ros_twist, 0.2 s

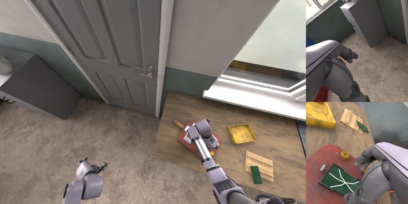R 242 -429 76, -2 -1 -100, -81 -58 2, 62, tips 15 8 125, 24 85 126, 5 85 125, -11 40 66, -27 38 59. L 294 325 179, 13 2 -99, -61 -79 -9, 96, tips 15 12 123, 26 -105 124, 5 -106 125, -16 -106 122, -40 -102 103. Base. Head -15 63. Camera 221 -16 953, 44 -12 -89, -26 -97 0

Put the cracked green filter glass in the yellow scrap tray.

right_twist: {linear: {x: 0.003, y: -0.001, z: -0.065}, angular: {x: 0.03, y: -0.05, z: -0.01}}
right_gripper: {position: 0.062}
right_thumb: {thumb_x: 0.000, thumb_y: 0.000, thumb_z: 0.000}
right_index: {index_x: 0.000, index_y: 0.000, index_z: 0.000}
right_middle: {middle_x: 0.000, middle_y: 0.000, middle_z: 0.000}
right_ring: {ring_x: 0.000, ring_y: 0.000, ring_z: 0.000}
right_little: {little_x: 0.000, little_y: 0.000, little_z: 0.000}
left_twist: {linear: {x: 0.000, y: 0.000, z: 0.000}, angular: {x: 0.00, y: 0.00, z: 0.00}}
left_gripper: {position: 0.096}
left_thumb: {thumb_x: 0.000, thumb_y: 0.000, thumb_z: 0.000}
left_index: {index_x: 0.000, index_y: 0.000, index_z: 0.000}
left_middle: {middle_x: 0.000, middle_y: 0.000, middle_z: 0.000}
left_ring: {ring_x: 0.000, ring_y: 0.000, ring_z: 0.000}
left_little: {little_x: 0.000, little_y: 0.000, little_z: 0.000}
cmd_vel: {linear: {x: 0.000, y: 0.000}, angular: {z: 0.00}}
head: {pan: 0.00, tilt: 0.00}
